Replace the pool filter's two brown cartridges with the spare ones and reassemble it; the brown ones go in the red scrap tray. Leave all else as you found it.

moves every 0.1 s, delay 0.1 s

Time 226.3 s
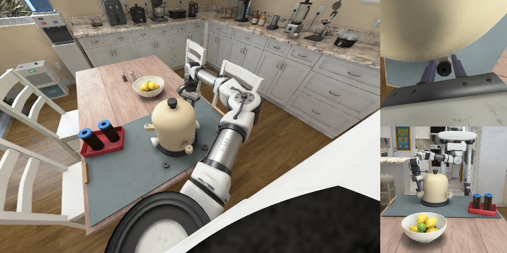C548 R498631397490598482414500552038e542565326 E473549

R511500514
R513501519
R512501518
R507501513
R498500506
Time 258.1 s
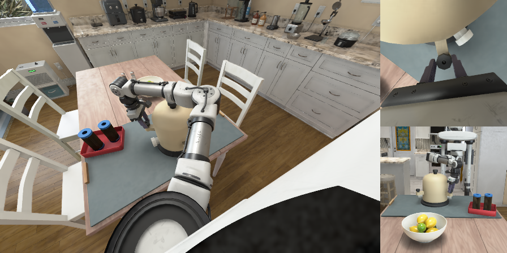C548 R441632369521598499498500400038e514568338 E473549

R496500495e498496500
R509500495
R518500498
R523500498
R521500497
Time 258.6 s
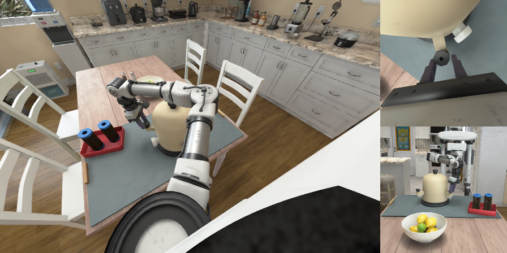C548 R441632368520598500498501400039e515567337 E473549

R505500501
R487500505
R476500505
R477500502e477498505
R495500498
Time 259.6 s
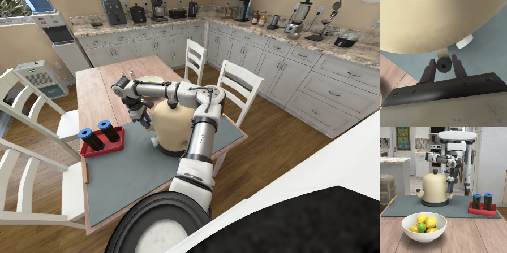C548 R446632368520598500498500400038e519567336 E473549

R473501504e472499507
R473501502
R493500499
R515500494
R527499495
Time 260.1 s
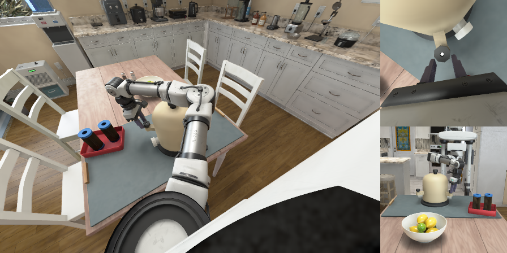C548 R439632369521598499498500400038e512567338 E473549

R528499497
R508500501
R486501505
R474501505e475498506
R472501503
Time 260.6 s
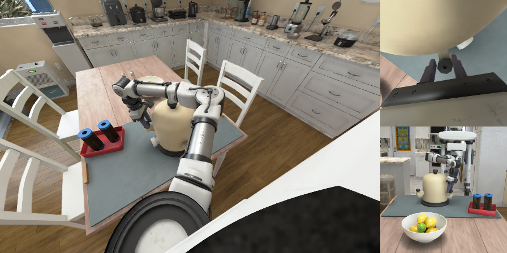C548 R445632369521598499498500400039e516568337 E473549

R491500499
R511500495
R526499496
R531500497
R521500497
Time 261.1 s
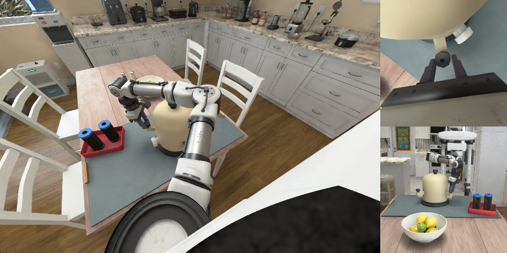C548 R444632368520598500498501400038e517567337 E473549

hold
hold
hold
R489500502
R479500504e478498506
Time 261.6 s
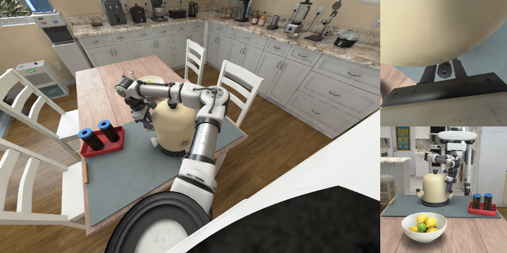C548 R449632368520598500498500400038e521567336 E473549

R483500502
hold
hold
R501500501
R500501501500499500500
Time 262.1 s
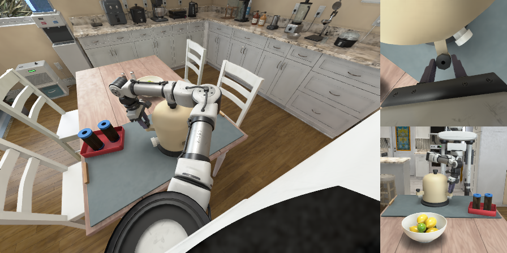C548 R443632368521598499498500400038e515567337 E473549

R500500501500494500500
R500499500500489500500
R500499500500486500500
R500500500500485500500
R500500500500486500500
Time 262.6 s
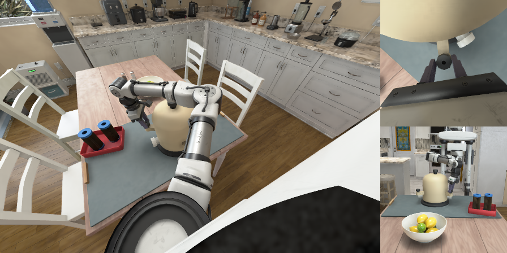C548 R443631369520598502512500401038e516567337 E473549

R500500500500487500500
R500500500500492500500
R500500500500497500500
hold
R500500500500500500492
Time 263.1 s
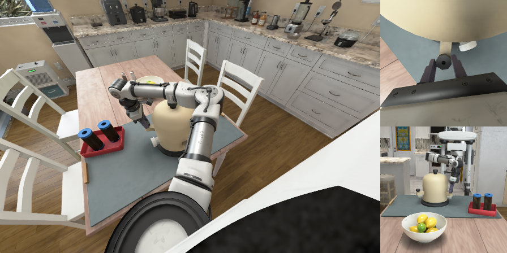C548 R443632369519598506530500404038e517567337 E473549

hold
hold
hold
R500500500500501500500
R500500500500508500495e498496500
R500500500500515500500
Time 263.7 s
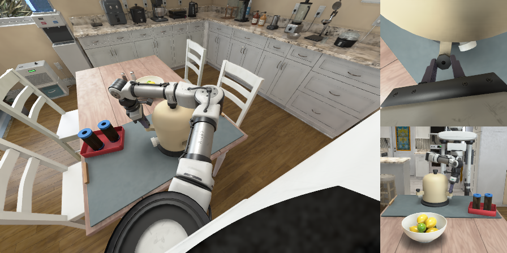C548 R443632369519598506530500404033e517567337 E473549

R500500500500512500500
R500500500500506500500
hold
hold
R500500500500502500519
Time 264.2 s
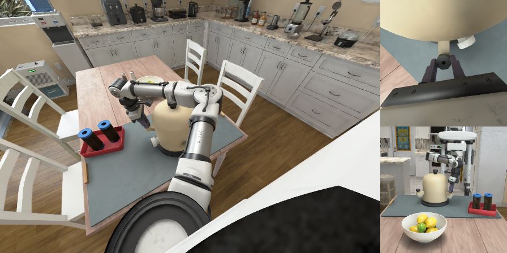C548 R443632369520598503517500401033e516566337 E473549

hold
hold
hold
hold
hold
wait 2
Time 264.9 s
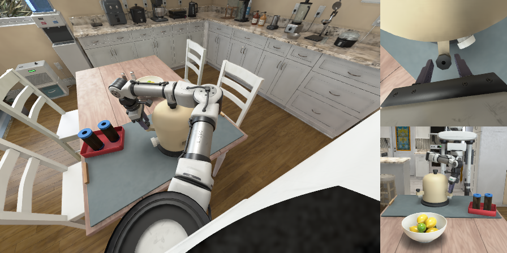C548 R443632369520598503515500401052e516566337 E473549

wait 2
R500487500
R500472500500499500500
R500458500500498500500
R500450500500497500500e499474495
R503446499500496500500e500471493
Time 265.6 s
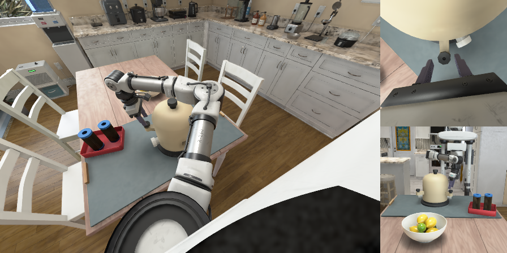C548 R443621369520598503517500401052e516562336 E473549

R507446498500495500500e503474492
R514449497500492500500e511476489
R522453495500490499500e518476486
R533461492500487499500
R541469490500484499500
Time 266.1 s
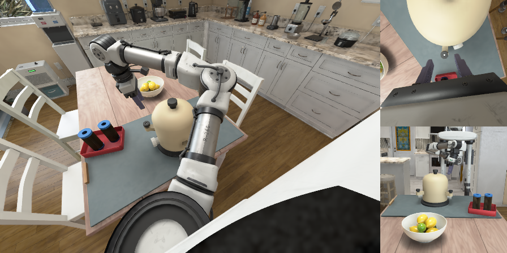C548 R449593367519598506529500404052e521548331 E473549

R548480489500483500500
R551488488500483500500e547503475
R552495488499482499500e547497468
R552499488499482499500e546495462
R552500487500483499500e544504462
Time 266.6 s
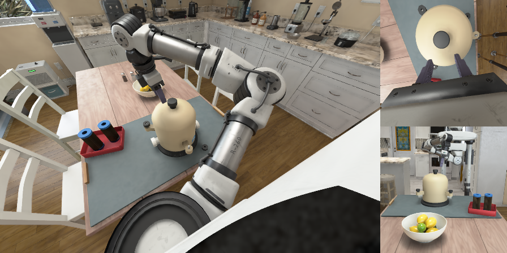C548 R474583362517598512558500418052e544546317 E473549

R552500487500483500500e542512462
R552502488499482500500e539505455
R552506488499482499500e536508454
R549514488500482499500e532511453
R546523489500483499500e528513453
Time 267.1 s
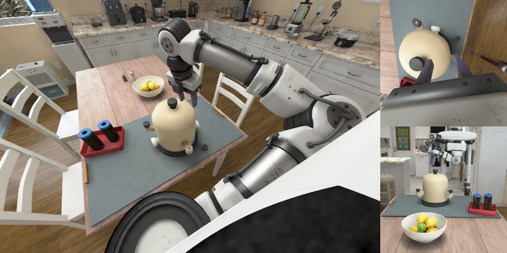C548 R502583355512598517581500442052e567549295 E473549

R539533491499485499500e524523462
R530542493499487500500e520534472
R519550496500490500500e514535481
R511553498500493500500e510530486
R505553499500495500500
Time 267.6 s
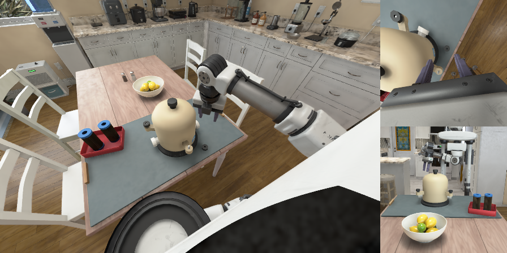C548 R521603351507598520594501465052e579563276 E473549

R501554499500496500500
R500554500500496499500
R500554500500496499500e502525498
R499554500500497500500
R500552500500497500500
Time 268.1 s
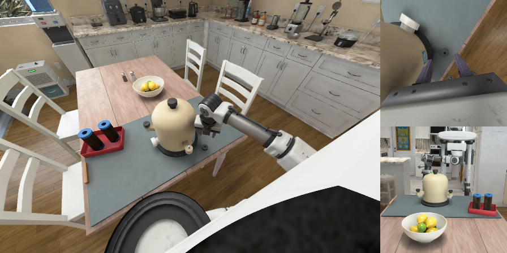C548 R522632350506598520596500474052e582579273 E473549

R500544500
R500533500
R500518500
hold
hold
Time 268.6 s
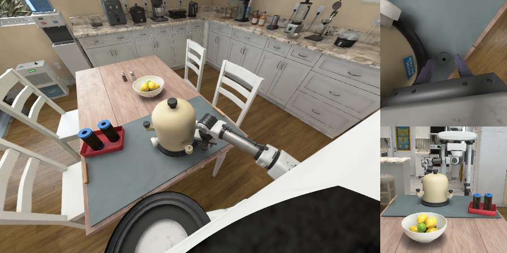C548 R522653350505598520597500476052e581589273 E473549

hold
hold
R500506500500499500500
R500513500500498500500
R500516500
R500515500500499500500
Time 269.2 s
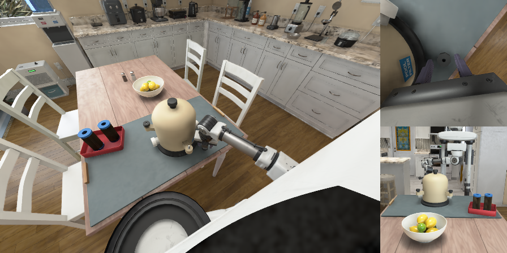C548 R522656350505598520597500478052e581591273 E473549

R500509500
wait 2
R500499500500500500478
hold
R500500500
hold
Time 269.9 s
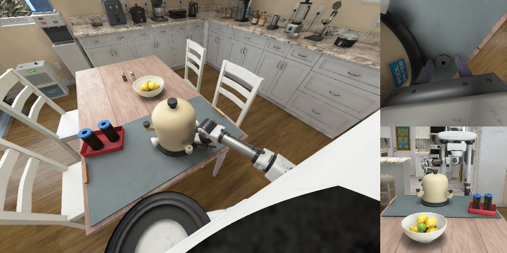C548 R522660350505598520598500479052e581592272 E473549

hold
hold
R500498500500499500500
R500487500500498500495
R499474500500497500500
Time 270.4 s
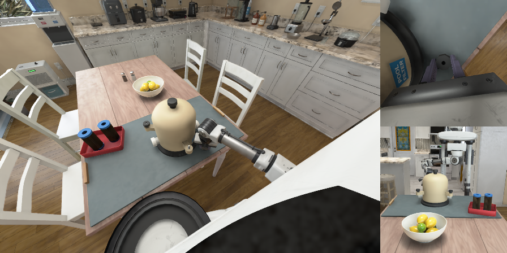C548 R522659350504598520598500480033e581592272 E473549

R498460499500494500500
R497451497500491500500
R491450491500488500500e503472495
R484454485500485500500
R478461481499482500500
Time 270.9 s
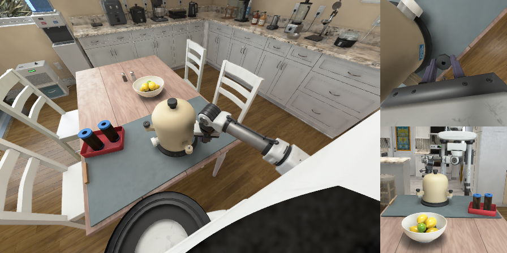C548 R519636348501598521600500496033e582582271 E473549

R475467478499481500500
R474469477500481500500
R475471476500482501500e498487500
R475477477499483501500e499489502
R478486480499484500500e499493504
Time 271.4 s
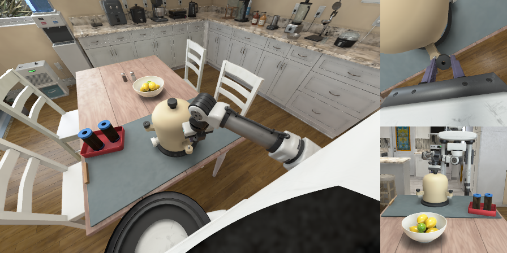C548 R506618335494598520595500530033e582573270 E473549

R486505488500490500500
R495520496
R500519500
R501510500
R500504500
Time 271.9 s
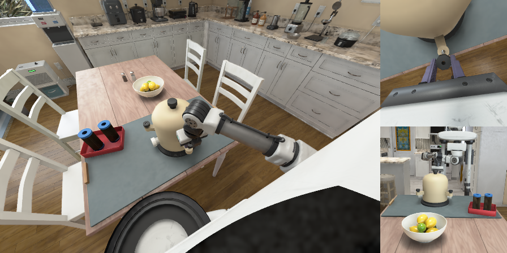C548 R501622331491598519591500541033e582574271 E473549

hold
hold
hold
R499503504
R497506508
R496508508
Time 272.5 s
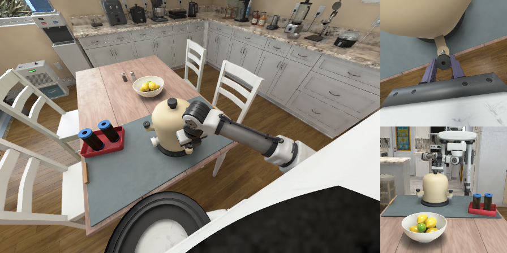C548 R501623331491598519591500541033e582575272 E473549

R496507507
R498506504
R499506501
R500506500
R500507500
